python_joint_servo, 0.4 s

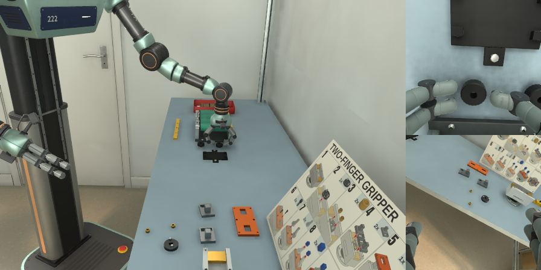R joints -50 67 117 32 1 74, 388 -327 1002, 71 42 -56, 68 -60 41, 126, tips 0 -75 146, 12 74 147, -12 74 147. L joints 26 12 47 11 -74 18, 525 356 812, 0 0 -100, -89 -45 0, 36, tips 0 27 130, 12 -26 130, -12 -26 131. Torso joints 884. Base. Camera 989 -798 1406, -39 83 -41, 90 44 3
right.servo_j([-0.871, 1.174, 2.041, 0.558, 0.013, 1.298])
right.gripper.move(0.126)
right.move_thumb(0.000, -0.075, 0.146)
right.move_index(0.012, 0.074, 0.147)
right.move_middle(-0.012, 0.074, 0.147)
left.servo_j([0.454, 0.214, 0.815, 0.200, -1.285, 0.314])
left.gripper.move(0.036)
left.move_thumb(0.000, 0.027, 0.130)
left.move_index(0.012, -0.026, 0.130)
left.move_middle(-0.012, -0.026, 0.131)
torso.move(0.884)
base.move(0.000, 0.000, 0.000)

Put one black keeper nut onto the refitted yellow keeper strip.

right.servo_j([-0.871, 1.174, 2.042, 0.560, 0.012, 1.296])
left.servo_j([0.467, 0.208, 0.764, 0.195, -1.244, 0.308])
left.move_middle(-0.012, -0.027, 0.131)
